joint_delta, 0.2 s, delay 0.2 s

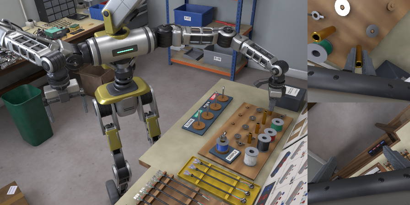R joints -13 127 21 118 -56 78 -145, 352 -305 291, 0 0 -100, 0 100 0, 110. L joints 82 69 -103 52 -80 72 -148, 433 595 59, 0 0 -100, -76 64 0, 14. Torso joints 420. Base. Camera 1229 -304 868, -77 29 -56, 39 92 -7

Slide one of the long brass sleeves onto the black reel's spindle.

R501499500500500500500500 L571620511735426555625486 B500500500
